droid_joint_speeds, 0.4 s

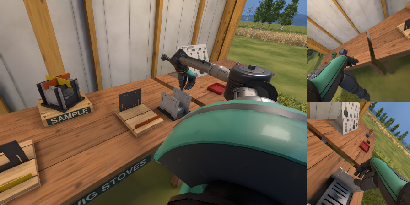R joints 76 94 -76 66 52 -78 81, 301 -815 148, -2 -7 -100, -25 -97 7, 7, tips 16 36 125, 23 57 126, 4 58 125, -13 58 122, -26 56 109. L joints 1 73 52 117 82 -105 14, 360 444 341, 0 0 -100, -100 -1 0, 96, tips 15 12 123, 21 -106 124, 4 -106 125, -13 -107 122, -28 -104 102. Torso joints 280. Base. Head -59 30. Camera 86 -78 505, 40 -74 -54, -85 -52 8

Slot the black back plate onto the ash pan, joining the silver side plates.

[0.37, 0.15, 0.04, 0.47, 0.07, 0.08, -0.75, 0.75, 0.000, -0.011, -0.001, -0.003, 0.014, -0.001, 0.000, 0.015, 0.000, 0.000, 0.012, 0.000, -0.003, 0.022, 0.000, -0.01, 0.00, -0.01, 0.00, -0.01, 0.01, 0.00, 0.00, 0.000, 0.000, 0.000, 0.000, 0.000, 0.000, 0.000, 0.000, 0.000, 0.000, 0.000, 0.000, 0.000, 0.000, 0.000, 0.003, 0.000, 0.000, 0.000, 0.00, 0.00]
